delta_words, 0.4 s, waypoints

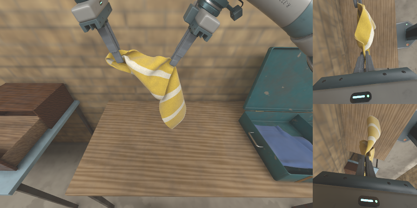R 63 173 424, -43 89 16, 0 18 -98, 4. L -131 161 422, 21 96 20, 0 21 -98, 7. Base. Head 0 42. Camera 725, 0 67 74, 100 0 0

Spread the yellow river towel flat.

R left 26 down 45 ccw 3 tipleft 19 close 4 L right 2 up 16 near 1 ccw 1 tipleft 4 close 1 B500500500 E500501
